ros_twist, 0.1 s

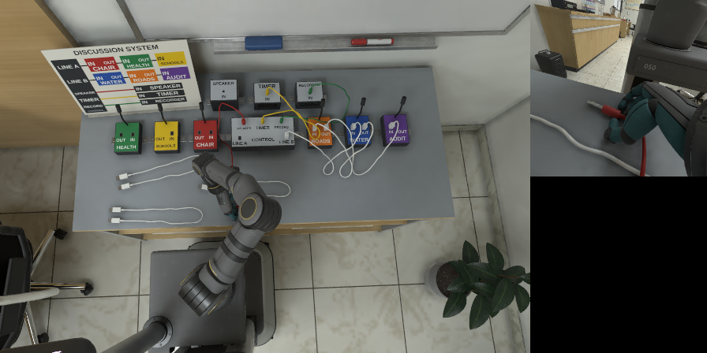R 310 -95 -2, -8 -57 -82, -99 15 0, 13, tips 14 21 90, 15 57 91, 5 37 62. Base. Camera 117 -149 1280, 23 -3 -97, -4 -100 2

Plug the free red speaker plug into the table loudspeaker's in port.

twist: {linear: {x: 0.000, y: 0.000, z: 0.000}, angular: {x: 0.00, y: 0.00, z: 0.00}}
gripper: {position: 0.007}
thumb: {thumb_x: 0.000, thumb_y: 0.000, thumb_z: 0.000}
index: {index_x: 0.000, index_y: 0.000, index_z: 0.000}
middle: {middle_x: 0.000, middle_y: 0.000, middle_z: 0.000}
cmd_vel: {linear: {x: 0.000, y: 0.000}, angular: {z: 0.00}}
